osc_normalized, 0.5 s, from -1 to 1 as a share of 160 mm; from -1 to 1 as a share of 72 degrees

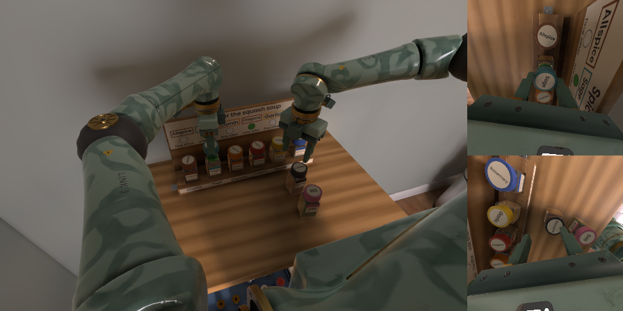R 485 -90 146, 0 1 -100, -87 -49 0, 58. L 586 133 152, -1 1 -100, 98 -18 -1, 44. Base. Camera 60 209 609, 70 -19 -69, -28 -96 -2

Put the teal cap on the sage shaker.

[0.000, 0.000, 0.000, 0.000, 0.000, 0.000, -0.05, -0.004, 0.003, -0.154, -0.006, -0.007, 0.001, 0.37, 0.000, 0.000, 0.000]
